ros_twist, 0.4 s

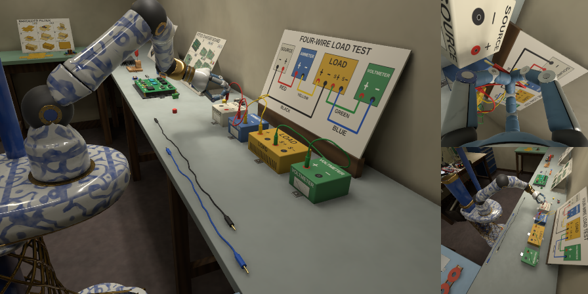R 658 254 141, 89 -23 -39, 38 -8 92, 6, tips 0 -15 128, 7 -4 135, -8 -5 135. Base. Camera 137 -855 474, 36 83 -43, 92 -40 0

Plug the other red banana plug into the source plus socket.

twist: {linear: {x: 0.005, y: -0.001, z: -0.010}, angular: {x: 0.00, y: 0.00, z: 0.00}}
gripper: {position: 0.019}
thumb: {thumb_x: 0.000, thumb_y: 0.000, thumb_z: 0.000}
index: {index_x: 0.000, index_y: 0.000, index_z: 0.000}
middle: {middle_x: 0.000, middle_y: 0.000, middle_z: 0.000}
cmd_vel: {linear: {x: 0.000, y: 0.000}, angular: {z: 0.000}}
